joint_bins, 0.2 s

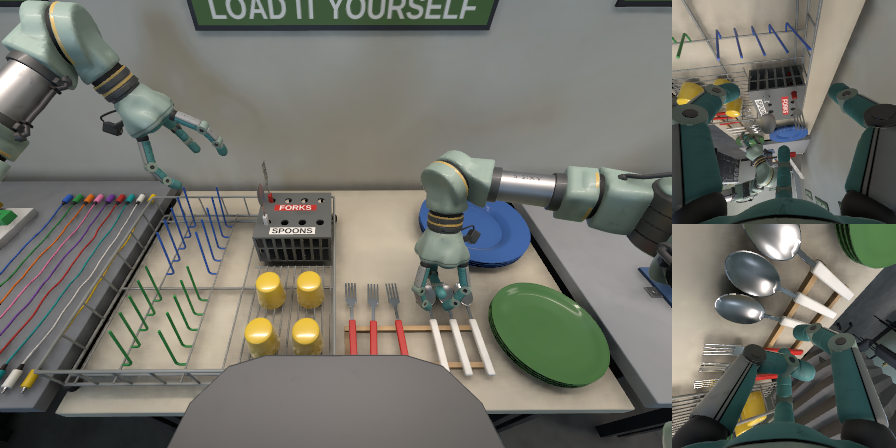R joints 86 39 -98 102 -110 113 25, 386 -194 826, -45 -1 -89, -89 -1 45, 29, tips 0 26 111, 18 10 147, -18 11 146. L joints 87 44 -61 70 -123 122 13, 594 279 1009, 8 -42 -90, 90 42 -11, 109, tips 0 63 146, 54 -31 147, -54 -31 146. Torso joints 292. Base. Head 0 46. Camera 107 1 1328, 69 0 -72, 0 -100 0

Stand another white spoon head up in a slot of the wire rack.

126 128 127 127 127 126 128 52 128 128 128 128 128 128 128 128 128 128 128 128 128 128 128 128 197 128 128 128 128 128 128 128 128 128 128 128 128 128 128 128
